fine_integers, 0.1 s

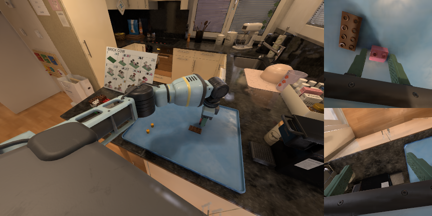R 289 -286 1168, 0 0 -100, 0 100 0, 110. L 591 36 936, 0 0 -100, 99 15 0, 43. Base. Head 30 43. Camera 150 41 1386, 64 36 -68, 49 -87 0
28888,-28555,116819,5,31403,-1,11000,59085,3624,93639,-20498,-23789,-49,4331,0,0,0,5177,7499

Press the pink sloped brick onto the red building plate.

28886,-28564,116815,5,31402,0,11000,59070,3631,93439,-20500,-23801,-48,2031,-5,5,1,5173,7499
